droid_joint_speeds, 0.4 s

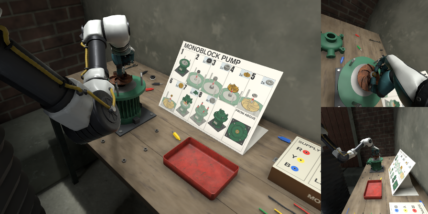R joints 14 27 101 25 -77 6, 506 -369 200, 0 1 -100, 100 -2 0, 9, tips 18 29 106, 19 63 108, 6 44 63, -10 42 57, -22 42 51. Torso joints 443. Base. Camera -301 -445 592, 82 -7 -57, -10 -100 -1

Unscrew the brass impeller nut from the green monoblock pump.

[0.26, -0.68, -0.37, -1.72, -0.48, 1.64, 0.99, 0.000, 0.012, -0.001, 0.000, -0.015, 0.000, 0.000, -0.002, 0.027, 0.000, -0.003, 0.023, 0.001, -0.005, 0.018, 0.000, 0.000, 0.000, 0.000]
